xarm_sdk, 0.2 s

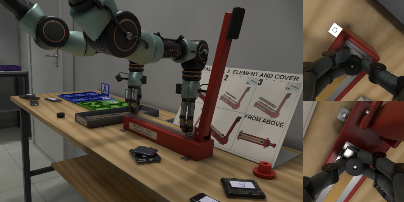R 620 -144 86, 0 0 -100, -84 -55 0, 16, tips 0 -17 145, 12 14 146, -12 17 146. L 617 137 86, -1 0 -100, 83 56 -1, 15, tips 0 18 144, 12 -12 146, -12 -17 146. Base. Camera -8 -686 324, 64 74 -19, 76 -65 4
right.set_servo_cartesian([620.2, -143.6, 85.7, -179.9, -0.1, -56.8])
right.set_gripper_position(105)
right.move_thumb(0.0, -17.3, 144.8)
right.move_index(11.5, 13.6, 145.6)
right.move_middle(-11.5, 17.2, 146.2)
left.set_servo_cartesian([617.2, 136.7, 85.8, -179.3, -0.1, 124.3])
left.set_gripper_position(101)
left.move_thumb(0.0, 17.5, 143.8)
left.move_index(11.5, -12.3, 145.7)
left.move_middle(-11.5, -16.7, 145.9)
base.move(0.0, 0.0, 0.0)

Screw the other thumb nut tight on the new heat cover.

right.set_servo_cartesian([617.8, -142.6, 86.3, -179.9, 0.0, -58.3])
right.set_gripper_position(4)
right.move_thumb(0.0, 16.5, 125.0)
right.move_index(11.5, -9.3, 134.6)
right.move_middle(-11.5, -11.4, 133.0)
left.set_servo_cartesian([618.1, 133.7, 86.4, -179.7, 0.1, 123.3])
left.set_gripper_position(0)
left.move_thumb(0.0, -13.6, 126.3)
left.move_index(11.5, 9.7, 134.7)
left.move_middle(-11.5, 11.0, 131.9)
base.move(-0.1, 0.0, 0.0)
